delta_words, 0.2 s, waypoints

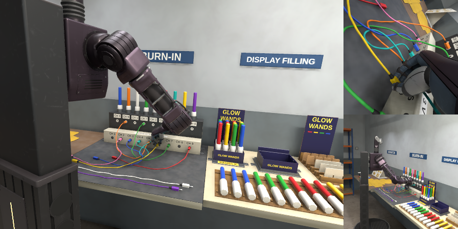R -59 378 992, 4 97 24, -99 0 16, 7, tips 13 30 105, 20 50 105, 5 49 106, -8 36 47, -18 35 42. Base. Camera 421, 1 20 98, 100 -5 0

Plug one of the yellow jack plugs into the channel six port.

R right 1 away 1 tipaway 0 close 7t502523490i498489496m499488494r500500500l500500500 B500500500
